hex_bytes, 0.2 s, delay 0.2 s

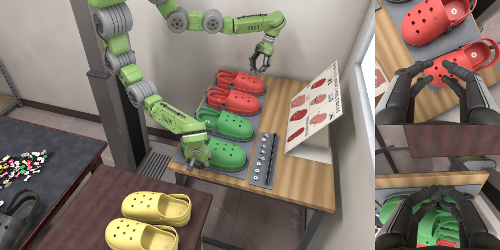R 22 848 736, 7 95 31, -94 -4 33, 0, tips 18 -7 146, 18 6 146, -18 11 146, -18 -9 146. L 343 747 1289, -29 94 -19, -67 -6 74, 16, tips 18 16 147, 18 -16 146, -18 -16 147, -18 16 147. Base. Camera 898, -2 66 75, 100 3 0

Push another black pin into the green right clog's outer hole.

800800800800800800FFE800800800800800800800800800800800800800800800800800800E08800800800800800800800800800800800800800800800
